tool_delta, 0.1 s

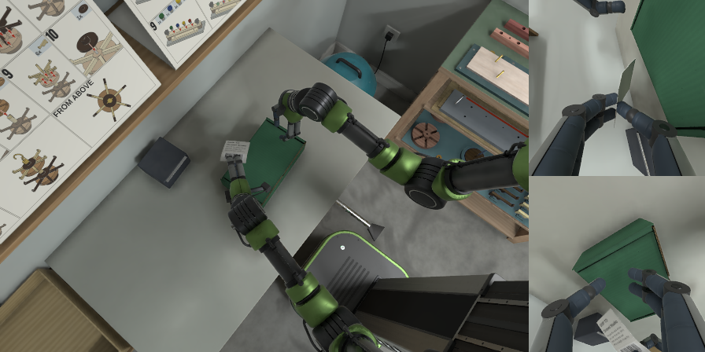R 47 1030 459, -21 96 -16, 51 -3 -86, 30, tips 0 -24 146, 12 23 147, -12 23 147. L -96 996 341, -22 30 93, -2 95 -31, 0, tips 0 7 144, 12 -6 147, -12 -6 146. Base. Camera 1159, -1 96 28, 100 1 0

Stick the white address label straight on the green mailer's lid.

R500500500t500500500i500500500m500500500 L549499495505537512501t500492497i500508496m500507497 B500500500
